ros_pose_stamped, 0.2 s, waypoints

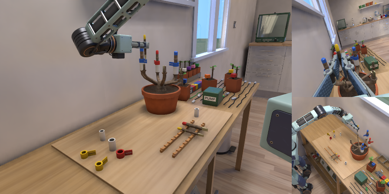R 684 89 325, 45 -89 -10, -89 -45 0, 8. Camera -50 416 376, 86 -38 -33, -42 -91 -4
pose: {position: {x: 0.6839, y: 0.0889, z: 0.3252}, orientation: {x: 0.633, y: -0.387, z: 0.571, w: 0.350}}
gripper: {position: 0.0079}

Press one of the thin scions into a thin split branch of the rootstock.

pose: {position: {x: 0.6913, y: 0.0925, z: 0.3132}, orientation: {x: 0.633, y: -0.387, z: 0.571, w: 0.350}}
gripper: {position: 0.0000}
